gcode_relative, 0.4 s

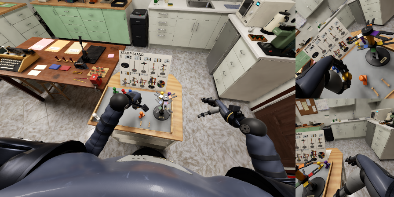R 424 -262 211, 21 63 -75, 95 -31 0, 96, tips 15 -12 123, 21 106 124, 4 106 125, -13 107 122, -28 104 102. L 402 115 186, 0 0 -100, -98 17 0, 22, tips 16 -27 124, 24 -65 126, 6 -64 125, -10 -43 56, -22 -42 51. Base. Head 8 57. Camera 119 10 716, 54 7 -84, 14 -99 0

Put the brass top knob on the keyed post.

T2 G91 G1 X25.6 Y-78.0 Z47.3 A0.0 B0.0 C0.0 S7.5
